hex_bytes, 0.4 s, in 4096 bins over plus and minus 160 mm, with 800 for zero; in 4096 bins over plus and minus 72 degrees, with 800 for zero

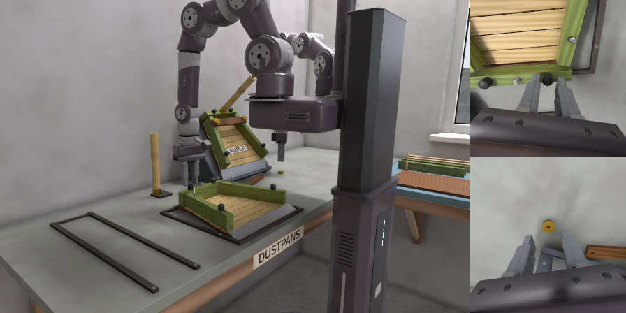R 212 312 1480, 0 100 0, -18 0 -98, 44. L -149 298 1045, 0 100 1, -83 0 -56, 27. Base. Camera 388, 0 20 98, 100 0 0

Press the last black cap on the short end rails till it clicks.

80080080080080080087A80380787C800800800B67800800800
